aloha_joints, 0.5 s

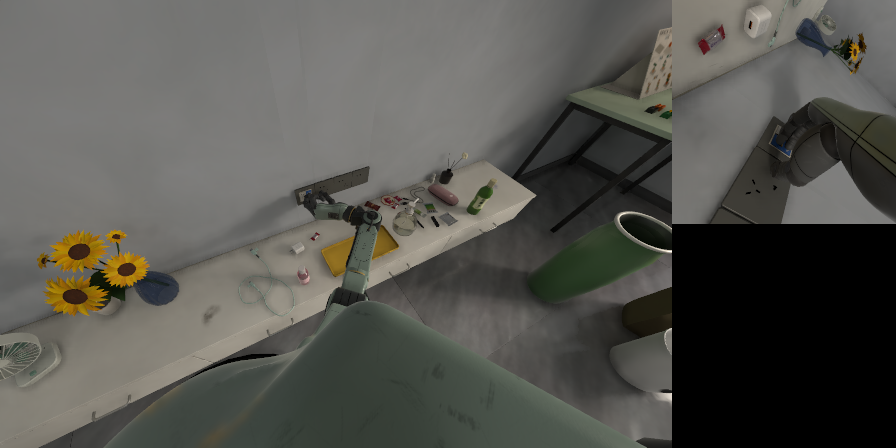R joints 76 31 58 -90 79 -1, 478 -591 190, 83 -56 0, 56 83 -2, 31, tips 19 30 149, 30 80 149, 8 81 149, -13 49 80. Torso joints 296. Base. Head -59 52. Camera 67 -64 840, 32 -53 -78, -86 -51 0
[1.329, 0.541, 1.016, -1.578, 1.382, -0.026, 0.27, 0.019, 0.030, 0.149, 0.030, 0.080, 0.149, 0.008, 0.081, 0.149, -0.013, 0.049, 0.080, 0.296, 0.000, 0.000, 0.000, -1.033, 0.901]

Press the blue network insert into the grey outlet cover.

[1.404, 0.385, 1.309, -1.592, 1.440, 0.105, 0.54, 0.019, 0.017, 0.149, 0.030, 0.097, 0.150, 0.009, 0.097, 0.150, -0.013, 0.049, 0.080, 0.296, 0.000, 0.000, 0.001, -1.030, 0.901]
